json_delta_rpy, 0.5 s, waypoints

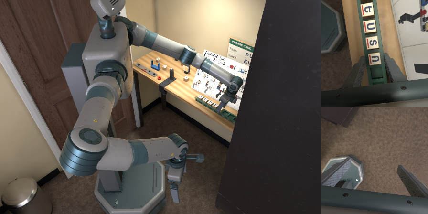R 357 -507 284, 8 -2 -100, -26 -96 0, 128. L 671 181 37, -18 18 -97, 71 71 0, 50. Base. Camera 316 -1027 1249, -3 71 -70, 100 0 -4

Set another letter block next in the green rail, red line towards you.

{"right": {"position": {"x": 0.3, "y": 0.3, "z": 0.0}}, "left": {"position": {"x": -19.9, "y": 30.2, "z": 106.0}, "rotation": {"roll": -1.2, "pitch": -1.0, "yaw": -6.2}}}
